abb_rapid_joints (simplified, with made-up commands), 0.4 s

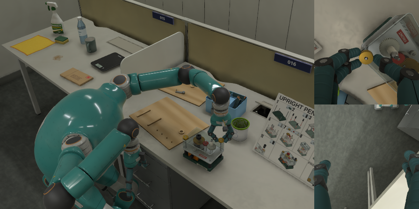R joints 136 101 -67 132 125 -102 -23, 343 -265 225, 0 0 -100, 0 100 0, 126, tips 0 -75 146, 12 74 147, -12 74 147. L joints 121 51 -67 79 -88 100 -106, 603 115 130, 4 1 -100, -94 -33 -4, 20, tips 0 20 145, 12 -19 146, -12 -16 146. Torso joints 318. Base. Camera 731 -1062 1196, -27 76 -59, 96 28 -7
T_ROB_R: MoveAbsJ [135.6,100.6,-66.8,132.0,125.2,-102.5,-23.1], v10, fine, tool0;
T_ROB_R: g_MoveTo 126.1;
T_ROB_R: Set_thumb [0.0,-74.9,145.6];
T_ROB_R: Set_index [11.5,73.6,146.7];
T_ROB_R: Set_middle [-11.5,73.6,146.7];
T_ROB_L: MoveAbsJ [120.7,50.9,-67.2,78.7,-87.7,99.6,-105.8], v10, fine, tool0;
T_ROB_L: g_MoveTo 20.2;
T_ROB_L: Set_thumb [0.0,19.9,145.4];
T_ROB_L: Set_index [11.5,-18.5,146.2];
T_ROB_L: Set_middle [-11.5,-16.3,146.2];
Set_torso [317.5];
Set_base [0.0,0.0,0.0];

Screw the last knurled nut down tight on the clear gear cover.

T_ROB_L: g_MoveTo 34.5;
T_ROB_L: Set_thumb [0.0,26.4,145.5];
T_ROB_L: Set_index [11.5,-25.0,146.2];
T_ROB_L: Set_middle [-11.5,-25.1,146.3];
